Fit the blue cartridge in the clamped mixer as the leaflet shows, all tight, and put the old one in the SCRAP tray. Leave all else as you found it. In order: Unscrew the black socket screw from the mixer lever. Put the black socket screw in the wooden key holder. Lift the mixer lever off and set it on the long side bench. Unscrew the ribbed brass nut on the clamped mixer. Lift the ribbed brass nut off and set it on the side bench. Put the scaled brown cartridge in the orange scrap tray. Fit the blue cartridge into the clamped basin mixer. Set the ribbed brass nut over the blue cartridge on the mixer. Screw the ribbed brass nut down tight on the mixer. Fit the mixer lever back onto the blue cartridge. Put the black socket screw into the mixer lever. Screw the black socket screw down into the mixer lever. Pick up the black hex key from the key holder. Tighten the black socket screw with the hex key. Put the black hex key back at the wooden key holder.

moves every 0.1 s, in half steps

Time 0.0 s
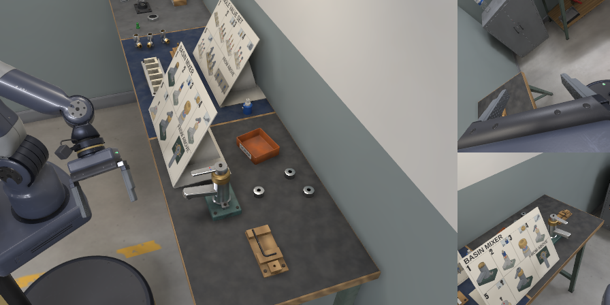C544 R432690399532568434406530486110e342605447

R500500500500500500460
R508500506502508498460
R518502514506522492460
R531504523512534488460
R539506531514544486460
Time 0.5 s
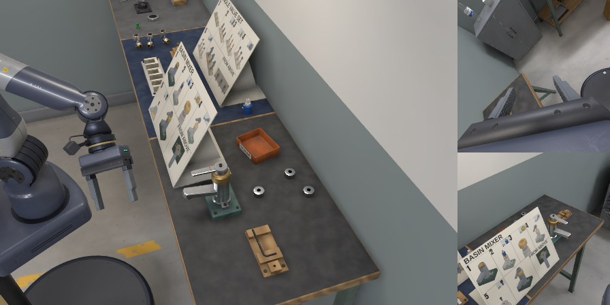C544 R435690402525569432407536501080e349604445

R543506533516548484464
R545506535516550484500
R543506537516552484500
R545506539518552482500
R545506539518552482500
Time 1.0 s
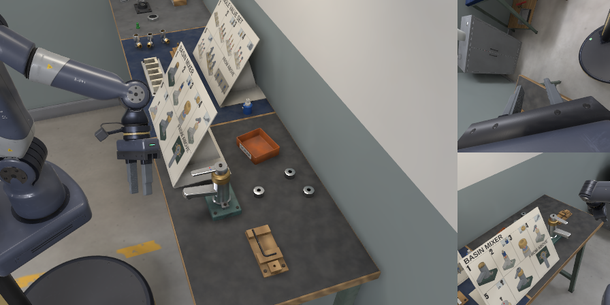C544 R448692413503578437429546553044e371604445

R545506537516552482500
R545506537516550482500
R545506539518550482500
R545506539518550484500
R547506539516552484500
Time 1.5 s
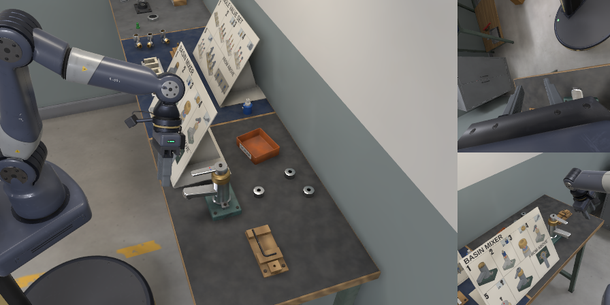C544 R461693423489587452471544585044e388607447

R547506541516552482500
R547506541516552482500
R547504539518552482500
R549504539518552482500
R549504541516550482500
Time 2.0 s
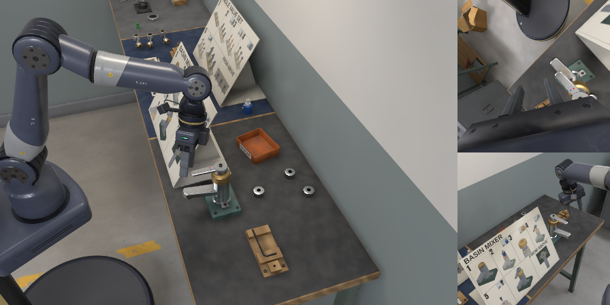C544 R474695434486595472522531593044e401612447

R549506541516550482500
R551504541518552482500
R551504539518552482500
R549504539516550482500
R551504541516550482500
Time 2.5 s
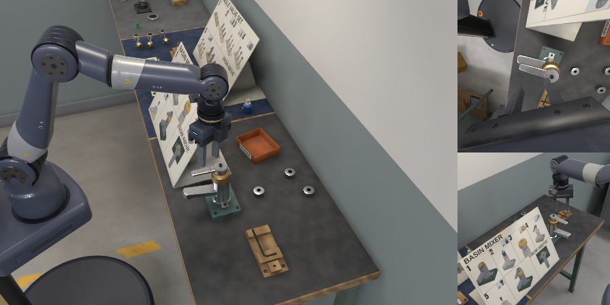C544 R488696446493599492567510573044e409616447

R543502535514544486500
R533502525512534488500
R520500515508520492500
R508498506504508496500
hold
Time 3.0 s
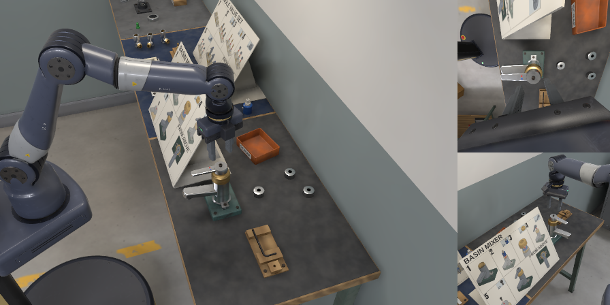C544 R495697451500600500582500557044e412618447

hold
hold
hold
hold
R496498500
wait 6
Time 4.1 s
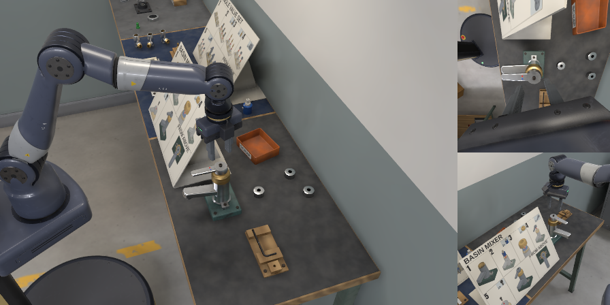C544 R494697451500600500582500557044e412618447

R498520498500502500475
R498540500500504500500
R500542500
R500532500
R498526500
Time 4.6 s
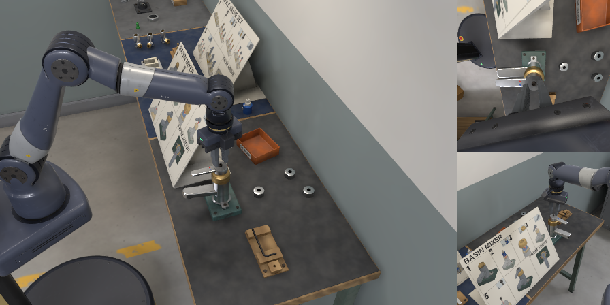C544 R494706451500600500583500556019e414620447

R498520500500500498481
R498510500
R500502500500502500500
hold
hold
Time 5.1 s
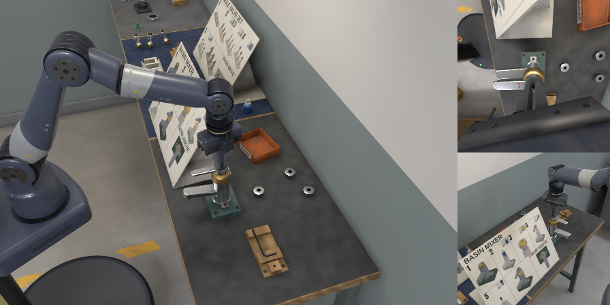C544 R494707451500600500583500555009e414620447

R498502498500456500500
R498502498500412500500
R498502500500396500500
R498502500498394500500
R498502500500394500500
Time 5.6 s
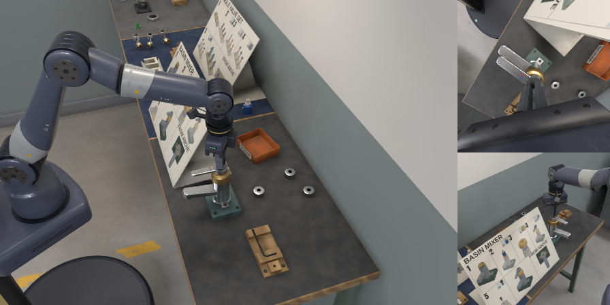C544 R494707451500600500518500598008e414620447

R498502498500392500500
R498502498500394500500
R498502498500394500500
R498502498500392500500
R498502498500394500500
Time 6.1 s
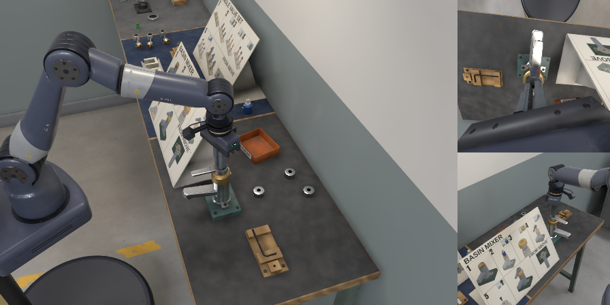C544 R494707451500600501428500570008e414620447

R498502498500392500500
R498502498500392498500
R498502498500392498500
R498502498498394500500
R498502498498394500500
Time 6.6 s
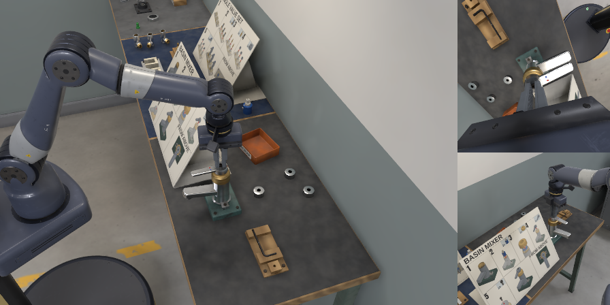C544 R494707451500600500402500478008e414620447

R498502498500392500500
R498502498500394500500
R498502498500394500500
R498502498500392500500
R498502498500402500511
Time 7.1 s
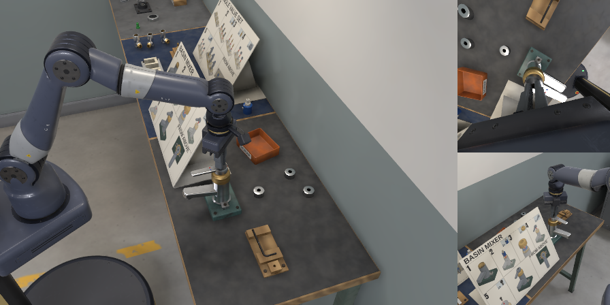C544 R494707451499600500464500407008e415620447

R498502498500438500500
hold
hold
hold
R500498500500546498500
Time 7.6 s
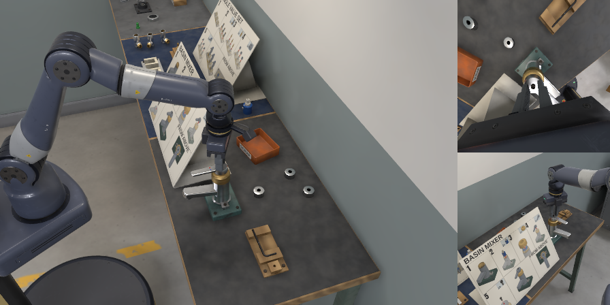C544 R494708450499600500478500403019e415620447

R500498500500592500500
R498498500500610500500
R498500500500610500500
R498498500500612500500
R498498500500612500500
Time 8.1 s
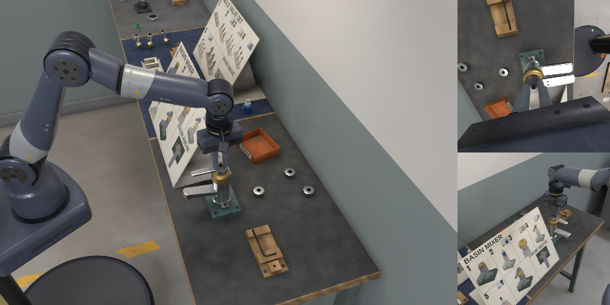C544 R494707451500600500405500468019e414620447

R498498500500610500500
R498500500500612502500
R500500500500612502500
R500500500500612500500
R498498500500614500500
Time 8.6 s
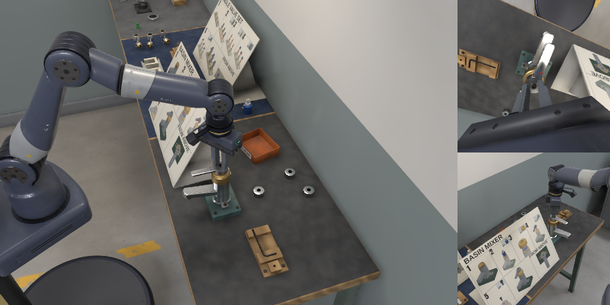C544 R494708451500600500418500557019e415620447

R498498500500612500500
R498498498500610500500
R498500500500612500500
R498500500500614500500
R498498500500612500500
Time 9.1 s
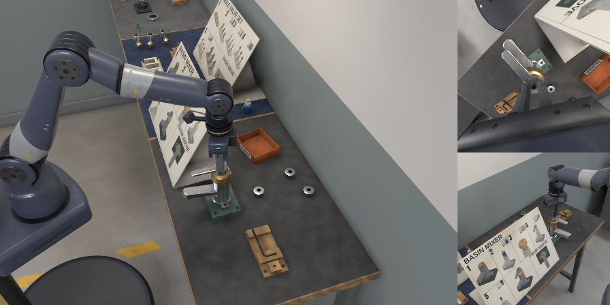C544 R494708451500600500518500598019e414620447

R498498500500612500500
R498498500500612500500
R500500500500612500500
R500500498500614500500
R498500498502614500500
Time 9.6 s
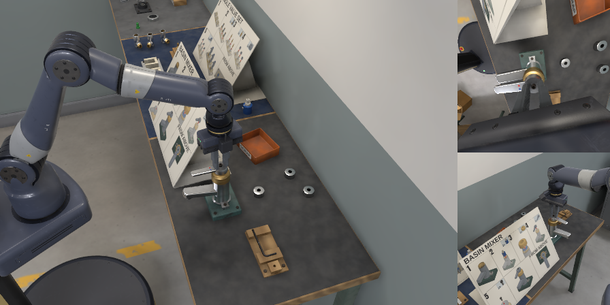C544 R494708451500600499590500544019e414620447

R498498500502612500500
R498498500500612500500
R498498500500612500500
R498498500500610500500
R498498500500612500500
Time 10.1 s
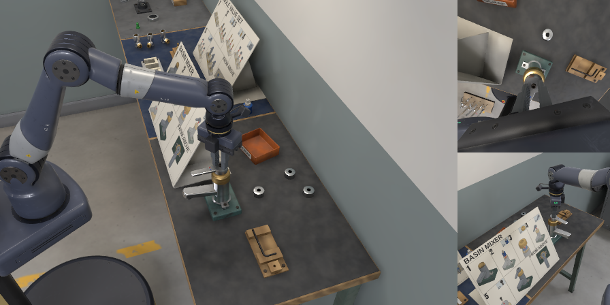C544 R494707450500600500583500444019e414620447

R500500500500612500500
R500500500500602500481
R498500500500566500500
R498498500500524500500
hold
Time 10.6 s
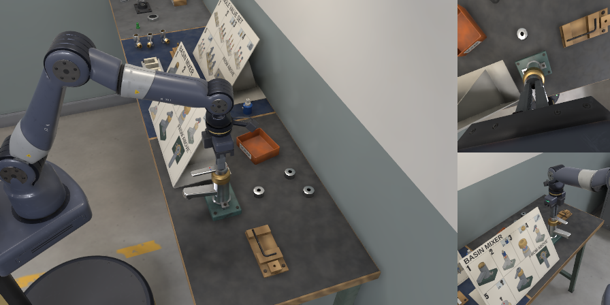C544 R494708451500600500526500403009e414620447

hold
hold
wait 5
R500496498500454500500
R500496498500408500500
R500496498500390500500
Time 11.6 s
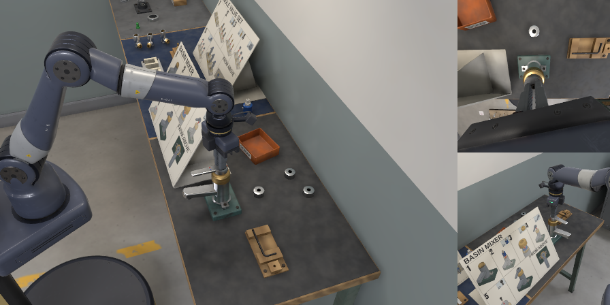C544 R494708451499600500565500424009e415620447

R500496498500388498500
R500496498500390498500
R500496498500388498500
R500496498500388500500
R500496498500388500500
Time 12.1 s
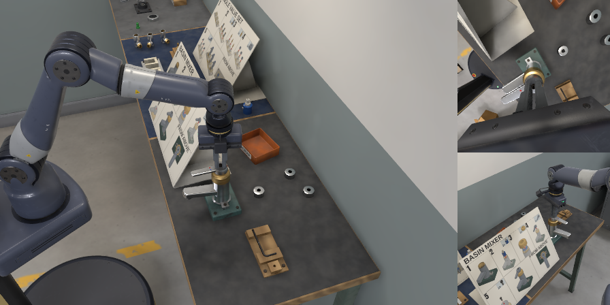C544 R494708451500600500600500506009e415620447

R500496498500386498500
R500496498500390498500
R500496498500390498500
R500496498500388500500
R498496498500390500500
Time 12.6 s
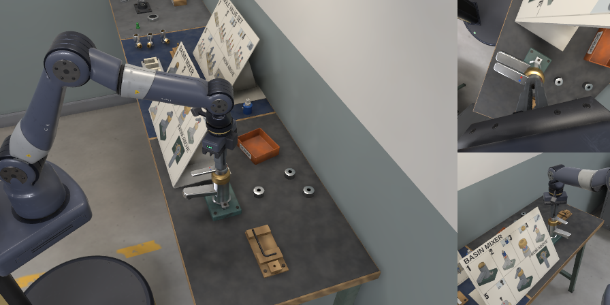C544 R494708451500600500535500594009e415620447

R498496498500390498500
R498496498500388498500
R498496498500388500500
R498496498500388500500
R498496498500390498500
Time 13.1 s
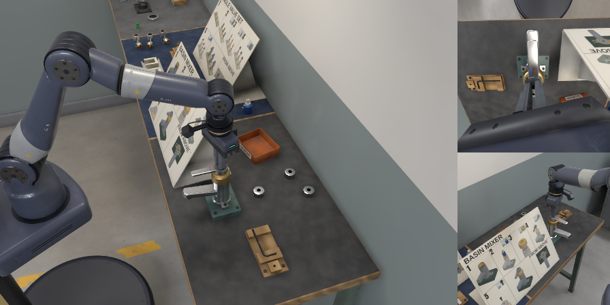C544 R494707451500600501445499583009e415620447

R498496498500390498500
R498496498498390500500
R498496498498388500500
R500496498500390498500
R500496498500388498500
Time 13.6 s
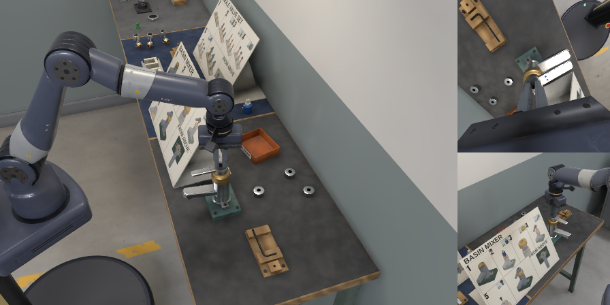C544 R494707451500600501401500484009e415620447

R500496498500390498500
R500496498500390498500
R498496498500386498500
R498496498500390498500
R498496498500396500510
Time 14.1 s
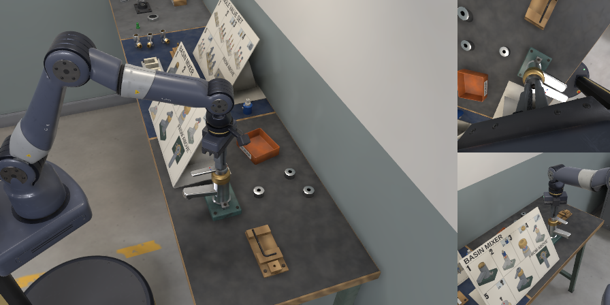C544 R494707451500600500463500407009e414620447

R498496498500434500500
hold
R498500500
R500500500500500500500
hold
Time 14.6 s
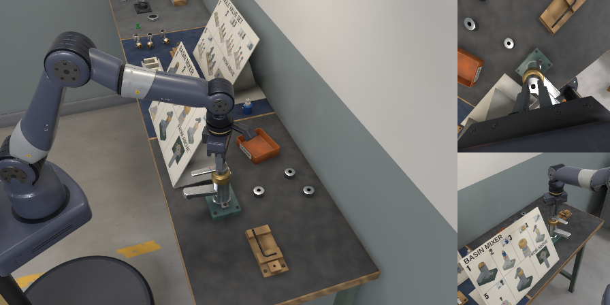C544 R494707450499600500481500402019e415620447

R498500500
hold
hold
hold
R498498500500546500500
R498498500500592500500
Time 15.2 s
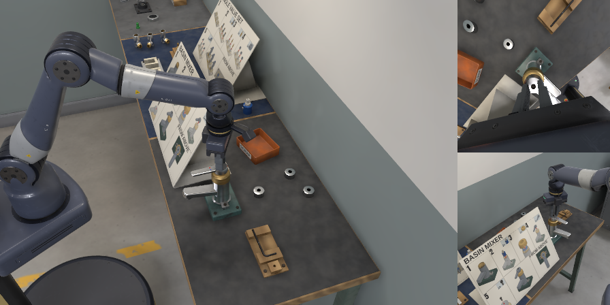C544 R494707450499600500469500405019e415620447

R498498500500612500500
R498500500500612500500
R500500500500610500500
R500498500500612500500
R498498500500610502500
